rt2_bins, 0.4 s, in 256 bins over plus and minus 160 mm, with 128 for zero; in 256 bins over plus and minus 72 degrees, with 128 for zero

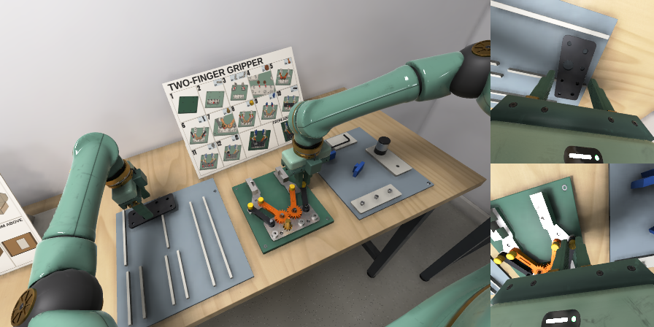R 499 -81 42, 1 0 -100, -2 -100 0, 14. L 625 336 42, 0 -11 -99, 100 0 0, 64. Base. Camera 161 178 556, 67 -20 -72, -39 -92 -10

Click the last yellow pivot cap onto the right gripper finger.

0 128 128 129 128 128 128 255 128 128 128 128 128 128 107 128 128 128
